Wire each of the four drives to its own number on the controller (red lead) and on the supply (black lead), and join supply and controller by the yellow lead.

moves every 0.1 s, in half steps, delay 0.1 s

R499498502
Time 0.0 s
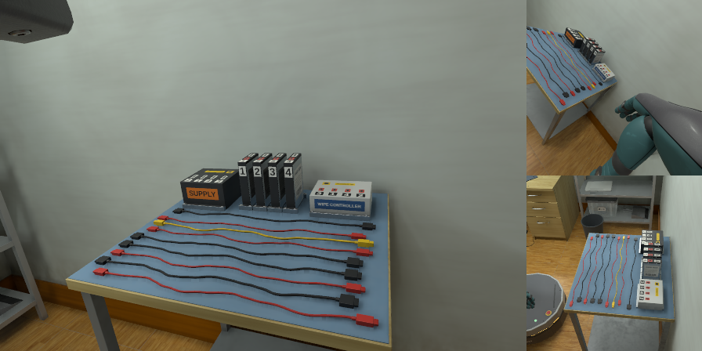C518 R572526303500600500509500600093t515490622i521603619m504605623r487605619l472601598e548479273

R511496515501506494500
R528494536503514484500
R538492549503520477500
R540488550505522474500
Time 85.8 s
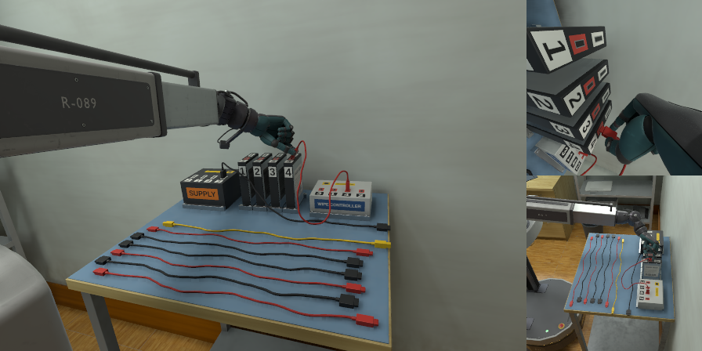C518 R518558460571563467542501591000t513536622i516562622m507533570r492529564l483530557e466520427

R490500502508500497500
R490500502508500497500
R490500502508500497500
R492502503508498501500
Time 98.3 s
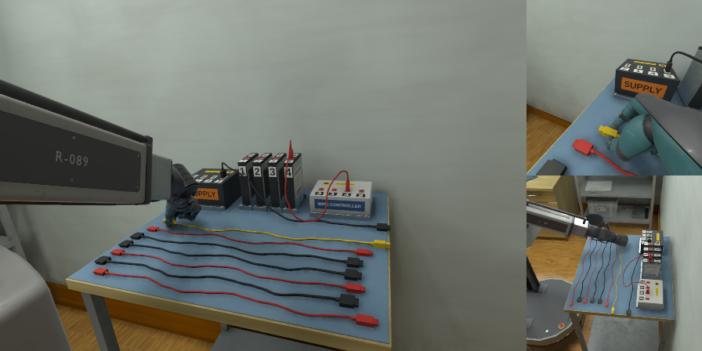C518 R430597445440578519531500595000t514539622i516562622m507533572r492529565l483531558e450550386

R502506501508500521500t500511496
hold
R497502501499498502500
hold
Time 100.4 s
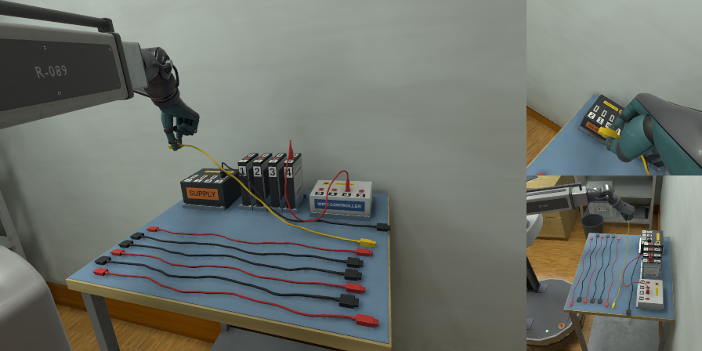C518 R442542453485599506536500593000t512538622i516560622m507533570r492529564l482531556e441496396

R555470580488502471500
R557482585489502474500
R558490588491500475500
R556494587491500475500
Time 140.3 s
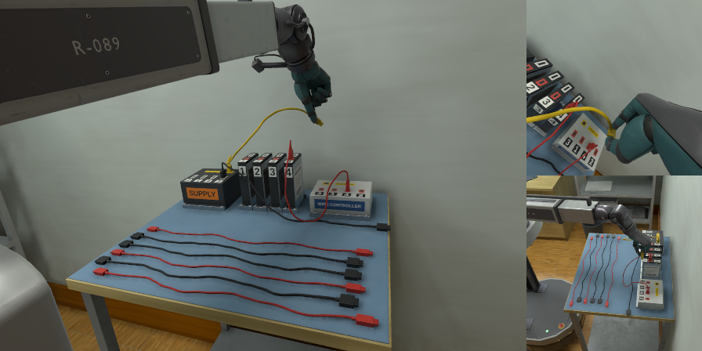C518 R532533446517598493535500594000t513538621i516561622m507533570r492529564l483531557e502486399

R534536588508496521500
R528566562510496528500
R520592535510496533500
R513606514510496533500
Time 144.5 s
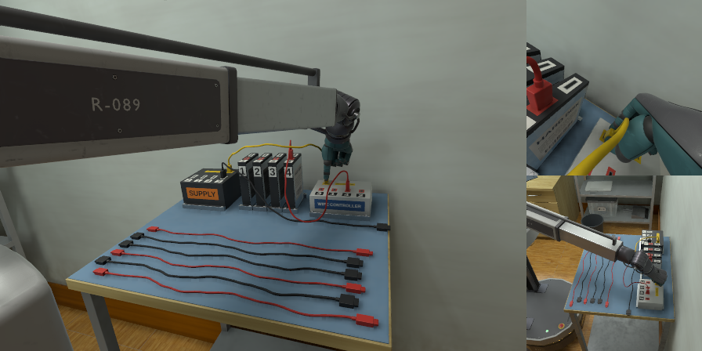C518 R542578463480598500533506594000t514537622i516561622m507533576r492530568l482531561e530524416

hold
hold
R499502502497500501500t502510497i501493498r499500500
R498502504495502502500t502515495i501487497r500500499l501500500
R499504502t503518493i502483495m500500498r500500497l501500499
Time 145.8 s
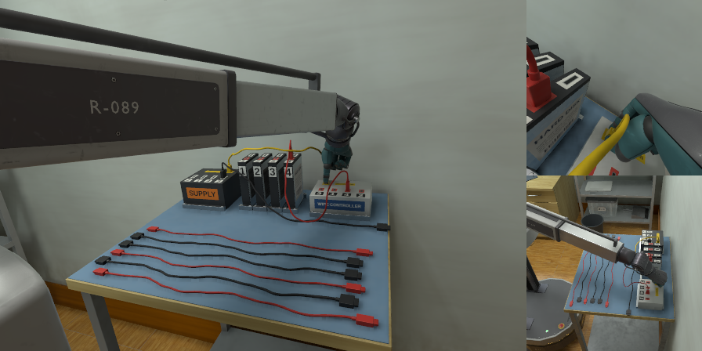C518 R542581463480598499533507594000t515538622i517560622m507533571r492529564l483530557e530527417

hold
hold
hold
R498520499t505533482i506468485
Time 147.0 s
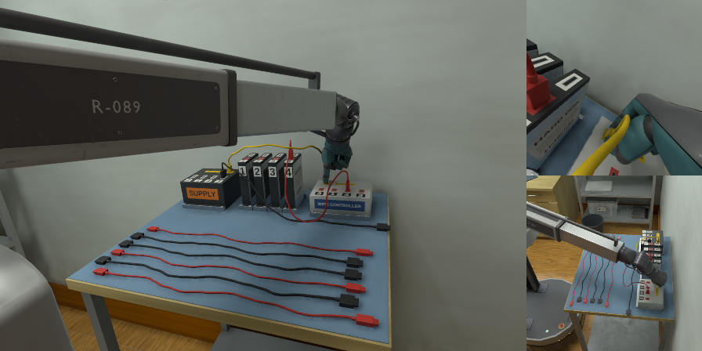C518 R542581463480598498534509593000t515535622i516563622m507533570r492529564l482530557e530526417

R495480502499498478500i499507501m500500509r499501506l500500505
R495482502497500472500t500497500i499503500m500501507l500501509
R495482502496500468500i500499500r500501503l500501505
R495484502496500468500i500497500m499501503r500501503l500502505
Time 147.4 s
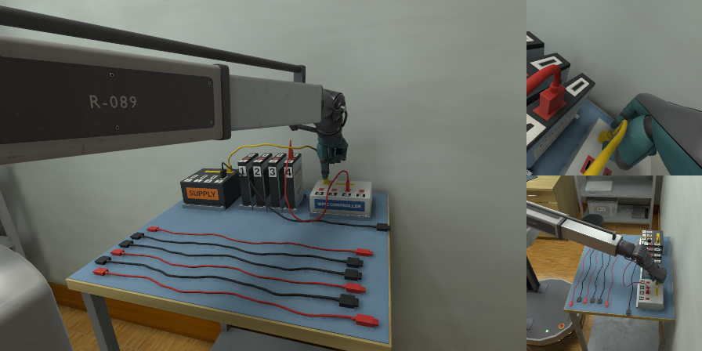C518 R541576463501600496535504594007t515529621i515569623m507533579r491530572l482531565e520521418

R496488500497500472500m499501503r500501503l500502504
R495490502498498480500m500501503r500501503l501501502
Rm500501503r500500502l501501502
R500498500500500496500m500501503r500500502
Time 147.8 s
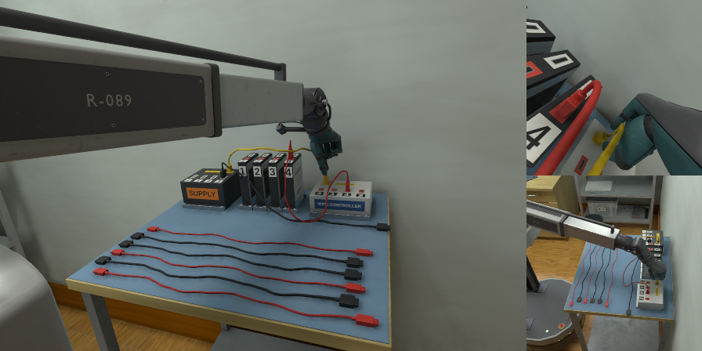C518 R541573463516599495535500594007t515528621i515567623m507534582r492532575l482532568e513520418

Rm500502505
Rr500500502l500500501
Rm500501502
hold
R504496500i500498500l501500502
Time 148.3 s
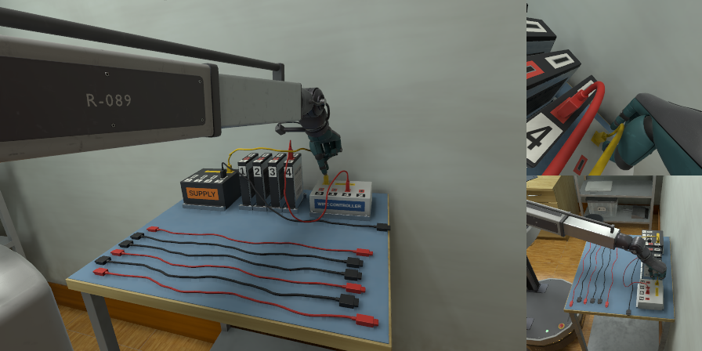C518 R541573463517598494535499594008t515528621i515566623m507536587r492531578l481532569e512520418

R517472496498500499500t501502500i501496500
R526444485499500497500t502510498i502488498m500499498r500499497l501500499
R515430465500500496500t500502501i500501500m499500500r500500499l500500501
R494430447498500495500i499503501m500500501l500500501
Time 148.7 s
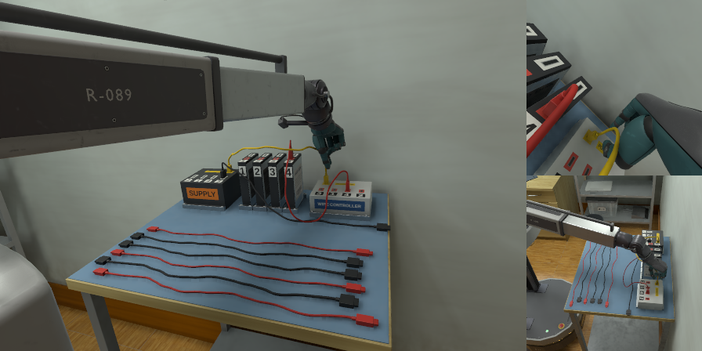C518 R544567462518598494535500594002t515531621i516562622m506536586r492531578l482532570e515515417

R469442435496500494500t499496501r500500501
R450458424496500494500
R442464421496500494500
R440466422496500494500
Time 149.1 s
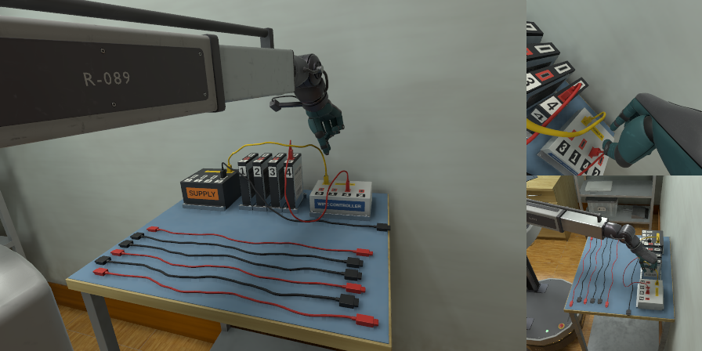C518 R538554448522597492535499594004t515531622i515564623m506536587r492531578l482532571e507504404

R442464423498500495500
R440464422496502494500
R435470429496502494500
R427476436495500491500
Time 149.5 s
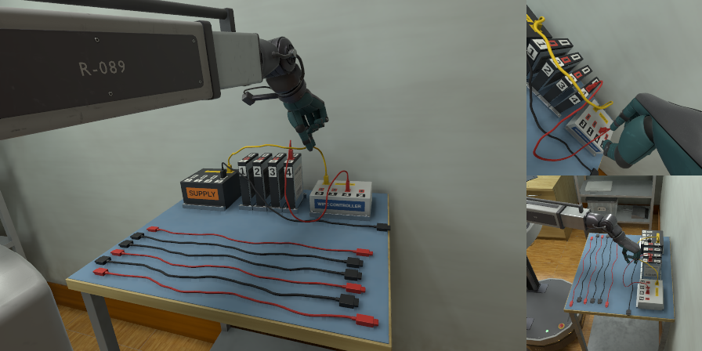C518 R523545428528596490535499594005t515530622i515564623m506536587r492531579l482532571e488496383

R414488452494500489500
R404500476494500489500
R399514502494500489500
R401524523494500489500
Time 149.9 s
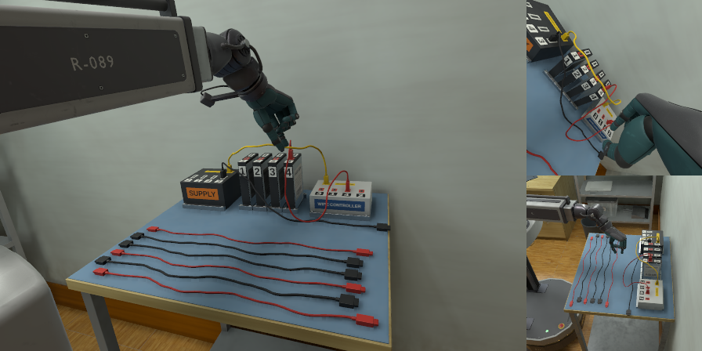C518 R507543419535593488535499594005t515530622i515564623m506536587r492531579l482532571e472496376

R402528532493500486500
R400528529493500486500
R399528522495500487500
R396528514495500487500
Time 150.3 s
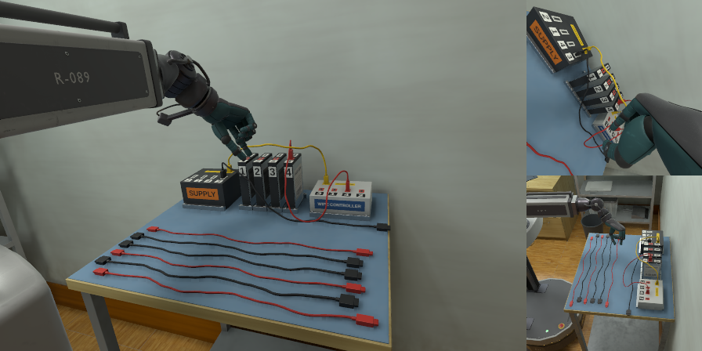C518 R485548424545588483535500594005t515530622i515564623m506536587r492531579l482532571e450502381

R395528505494500489500
R399528502494500489500
R400530510494500489500
R402530517494500489500
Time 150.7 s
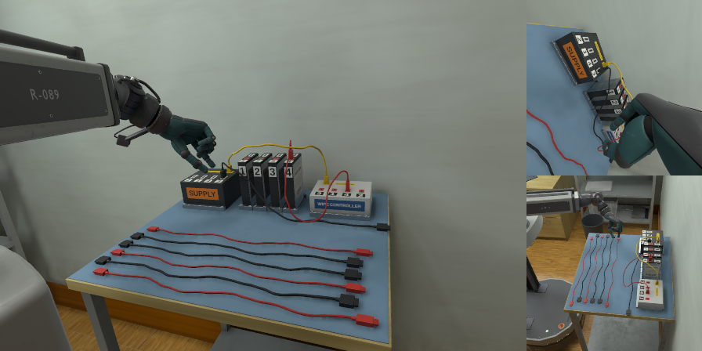C518 R459555426555581480535499594005t515530622i515565623m506536587r492531579l482532571e423510385

R404536522495500487500
R407544523495500487500
R412552528494500489500
R418558530492500488500
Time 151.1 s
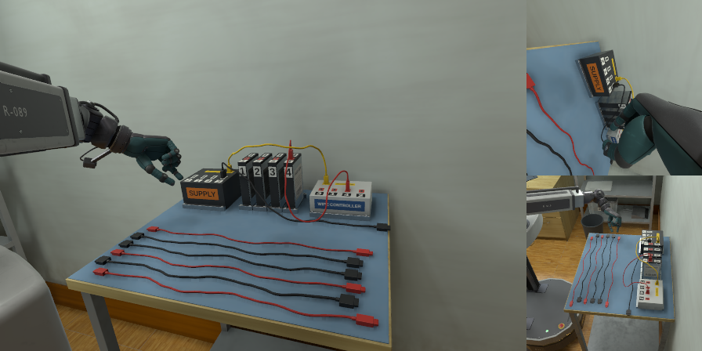C518 R440562430562575477535499594005t515530622i515565623m506536587r492531579l482532571e407518390

R425566533493500486500
R430572536495500487500
R437572536494500489500
R442570534496500489500
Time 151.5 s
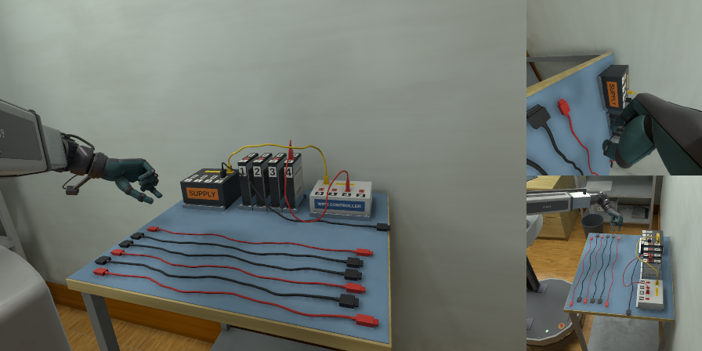C518 R421578438571565474535500594005t515530622i515565623m506536587r492531579l482532571e384537403

R454558526497500492500
R468540519496500494500
R485520511
hold
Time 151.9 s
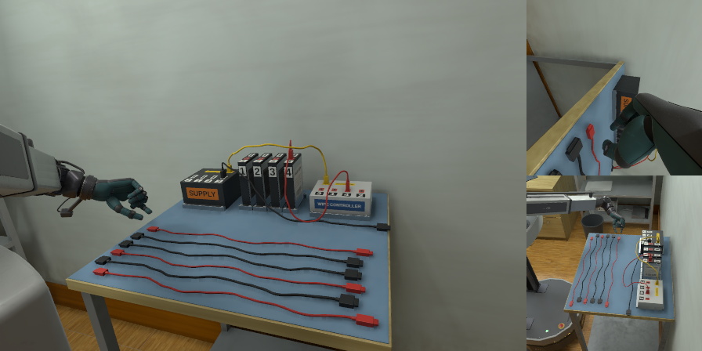C518 R411589443575559472535500594005t515530622i515565623m506536587r492531579l482532571e375547409

R502502501
hold
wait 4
R504498500
hold
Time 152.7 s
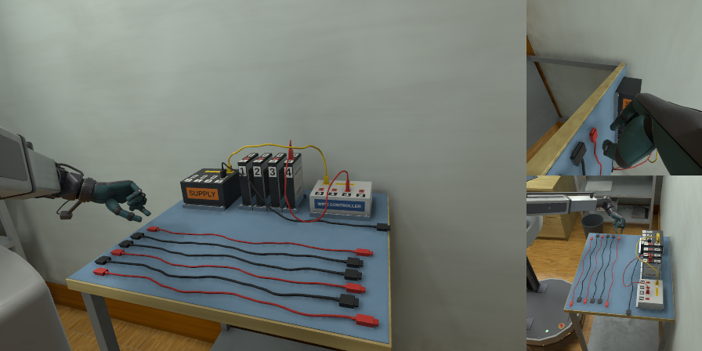C518 R411589443575560472535500594005t515530622i515565623m506536587r492531579l482532571e375547409

hold
hold
R521510496500498500500i500501500
R540522489
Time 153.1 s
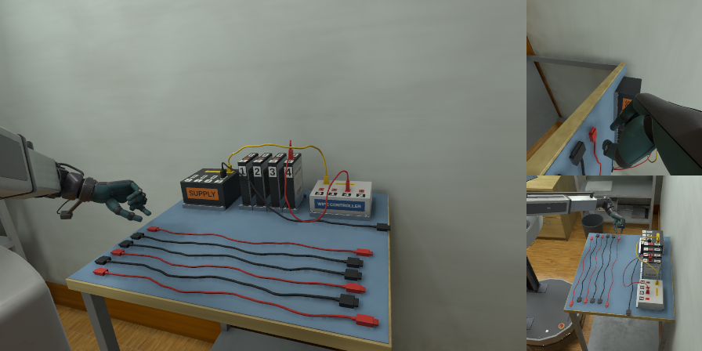C518 R413590443575560472535500594005t515530622i515565623m506536587r492531579l482532571e377548408

R546528485
R542528488500498500500
R524526495
R502524501
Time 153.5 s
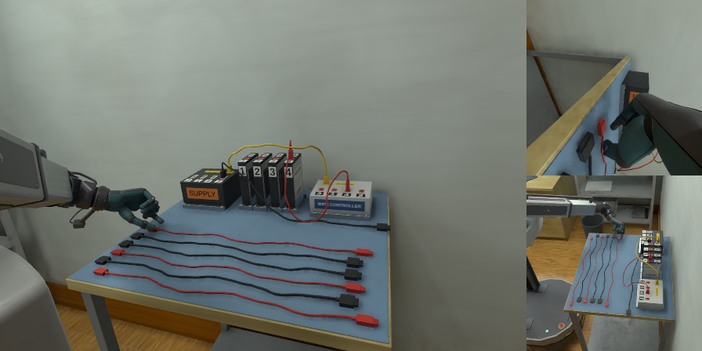C518 R421596440576559473534500594005t515530622i515565623m506536587r492531579l482532571e384553405

R489516506
R483510508
R489504506
hold
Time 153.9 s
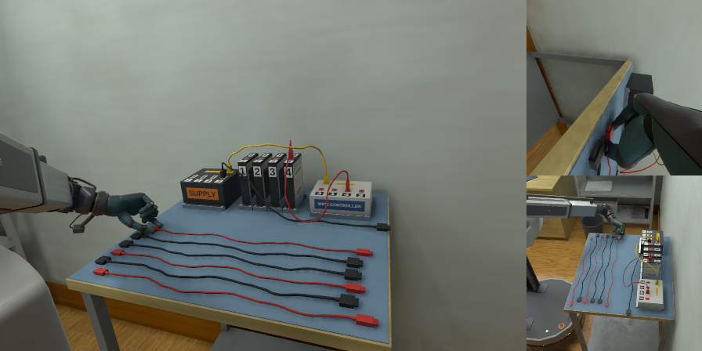C518 R418598441576559473534500594005t513530622i515566623m506536587r492531579l482532571e381555406

R500502500t502499500
Rt503499501
Rt502501501i500498500
R502504501500500504500t502504500i501495499
R502504501501500507500t502505500
R504502500503500508500t502506500
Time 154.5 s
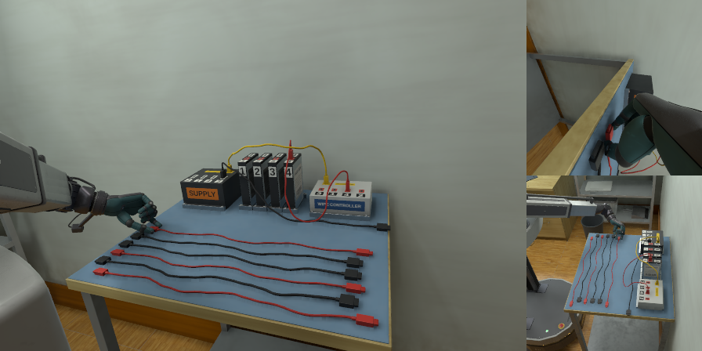C518 R418598441574561473534500594004t513532622i515565623m506536587r492531579l482532571e382554406

R504502500501500507500i500498500
R503504499501500507500t502505500i500500501
R502504501503500508500t502506499
R504500502503500512500i500497500
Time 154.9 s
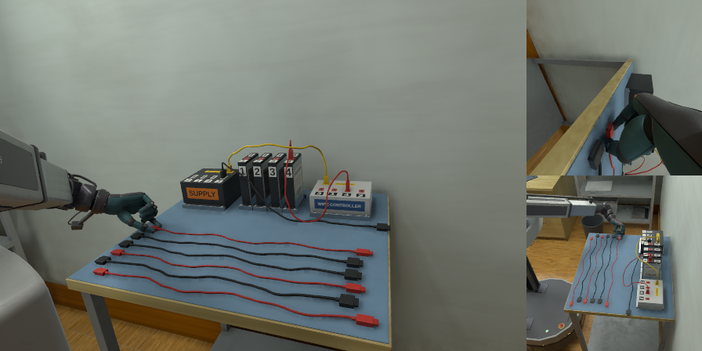C518 R418598441572565474534500594000t512535623i515565623m506536587r492531579l482532571e383553405

R506496502506500518500t503503499i500498500
R506494501509500525500t503507498i501493499m500500498r500500498l501500499
R507494499512500533500t503511496i501489498m500498496r500499496l501499496
R508494497513500536500t503509496i501492498m500498496l502499496
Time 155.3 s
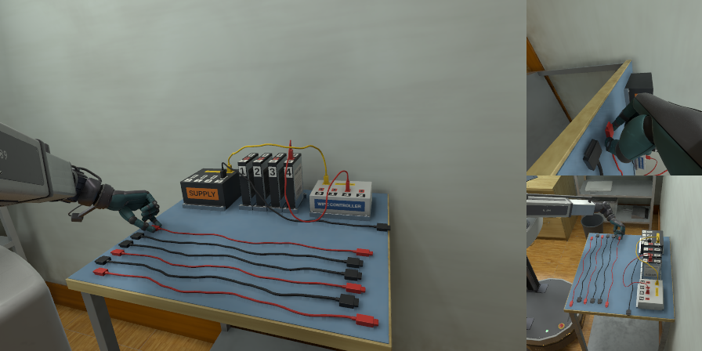C518 R418597441561576478534500594000t513536622i516564622m506536586r492531578l482532570e387549404

R508494497513500536500t503506498i501497500m500498496r500499496l502499496
R507496499513500536500m500498496r500499496l501499496
R509496499515500537500t501505498i500495499m500498496r500499496
R509498499515500537500i500494499m500499496r500499496l500500498
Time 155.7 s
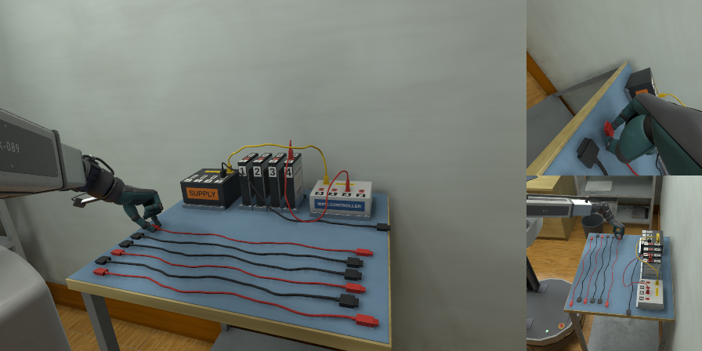C518 R418597441538592486534500594000t514537622i516564623m506534582r492530573l483530564e398541398

R510498498513500536500
R510498498513500536500t501505499m500500497r500500497l500501499
R507500499513498536500
R507500499513498536500
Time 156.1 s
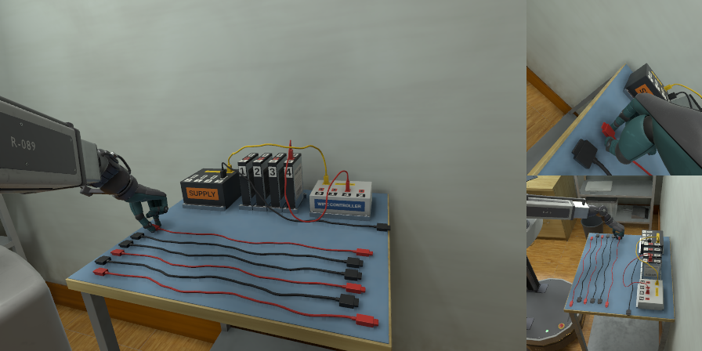C518 R419597441508600497533500594000t513536622i516563622m506533578r492530570l483531562e413538391

R510500498513500536500t502507498m500500498r500500498
R510502498513500536500t502506498i501496499
R510502498513500536500t501506498m500500499
R510502498513500536500i501494499
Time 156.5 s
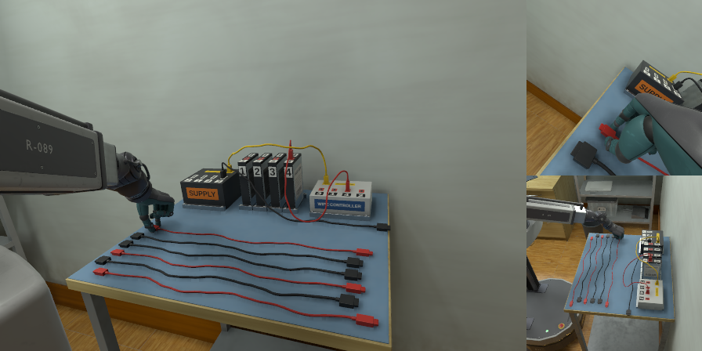C518 R419597440484599506533500594000t514537622i516564622m507533576r492530569l483531562e421539388

R507502499513500536500t501507498i501493499m500500499r500500497l501500500
R507504499513500536500t500505498i500494499
R507506499512500538500t501506498i501492498
R507506499512500538500t501508497i501492498m500499498r500500497l501500499
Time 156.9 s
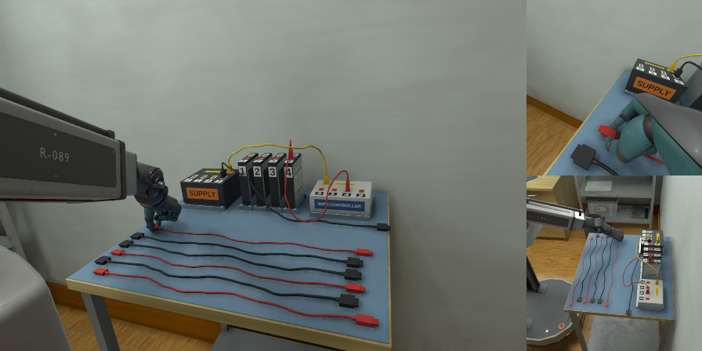C518 R420597440458590515533500594000t514537622i516564622m507533576r492530568l483531561e432542383

R506506501513500536500t501508497i502490498m500499497r500500496l501500498
R504508500513500536500t501510497i502489498m500499496l501500498
R504506500512500533500t501511496i502488497m500500496r499500496l501500498
R502504501508500523500
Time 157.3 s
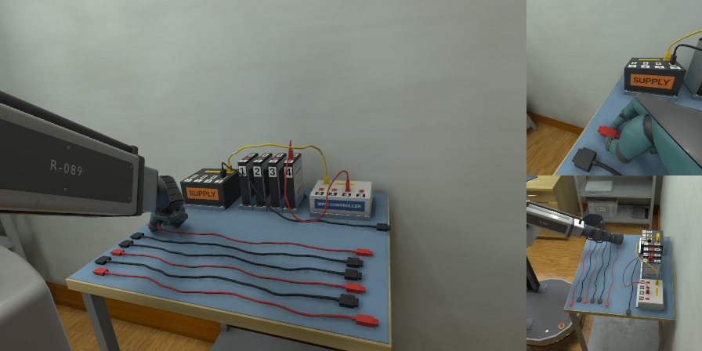C518 R420597440436574523534500594000t514538621i516564623m507532572r492529566l483531558e441550380

Ri501488497l500500499
Rr500500498
hold
R499498502t501512495i502485496
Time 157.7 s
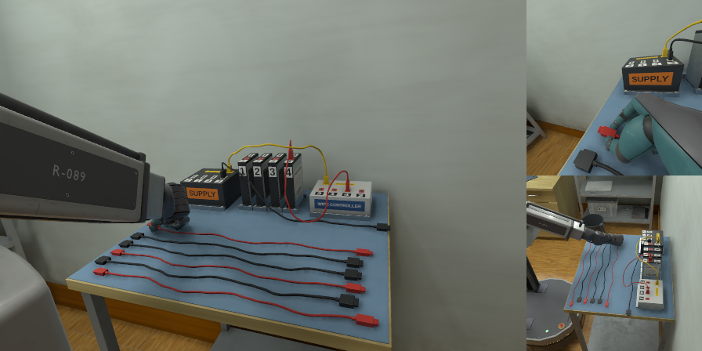C518 R420597440432569525534500594000t514538621i516564622m507533570r492529564l482531557e444553379

R499474502t501515494i503482495
R504448502t501513495i502484496
R514426502499500493500t501508497i501490498m500500499
R527412503496500485500t502506498i501493498
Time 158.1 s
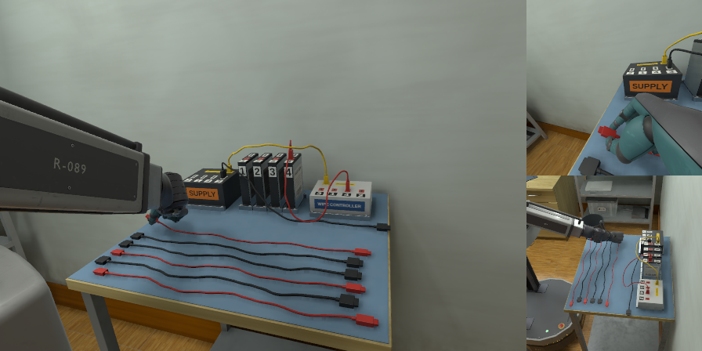C518 R421587440433571524534500594000t512537621i516563622m507533570r492529564l482531557e444543379

R541410505492500479500t502507498i501491498m501500500l501500501
R551410507489500476500t502510497i501490498
R556410507488502473500t502512496i501488497
R556410507488502471500t502514495i502486497
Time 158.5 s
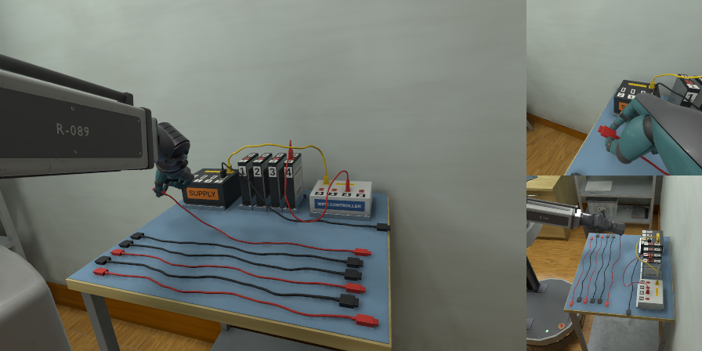C518 R432567441447583518534501594000t513537622i516563622m508533570r492529564l483531557e447522381

R555410508489500469500t503515494i503484496m499500500l501500500
R555412508488500471500t503517493i503483495
R555412508488500471500
R557416509488500471500
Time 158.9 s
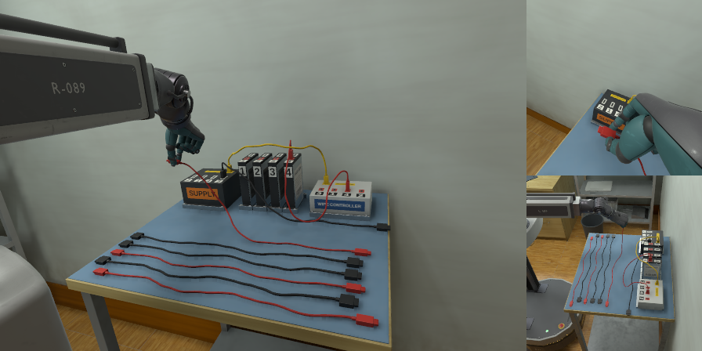C518 R443550442465593512535501594000t512537622i517562622m507533570r492529564l483531556e449506384

R563422512488500471500
R572430515487500470500
R581444519487500470500
R588458523488500471500
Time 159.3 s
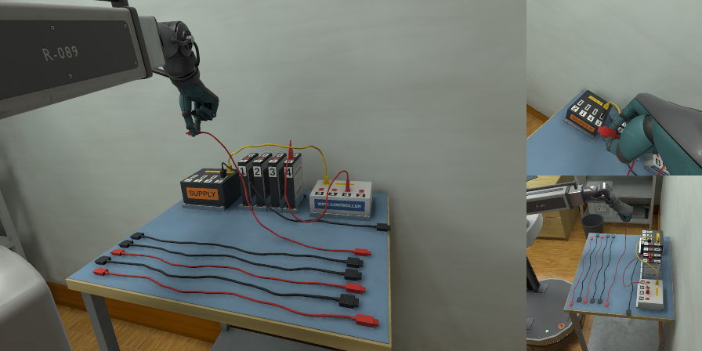C518 R458533444487599503536502593000t512537622i517562622m507533570r492529564l483531556e452488390

R593472527490500472500
R597486528489500474500
R599492529489500476500
R597494528491500476500
